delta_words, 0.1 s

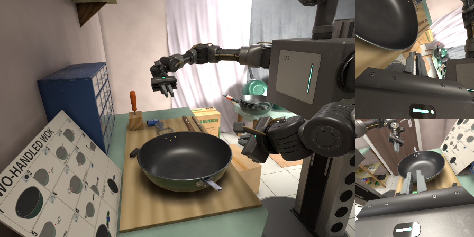R -47 240 903, 27 28 -92, -96 0 -28, 12. L 182 308 583, -21 46 86, 55 -67 49, 7. Base. Camera 475, -2 36 93, 100 5 0

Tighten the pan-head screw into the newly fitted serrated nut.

R right 13 down 12 near 56 tipaway 0 L right 2 down 6 near 31 tipaway 2 cw 3 tipleft 10 close 7 B500500500
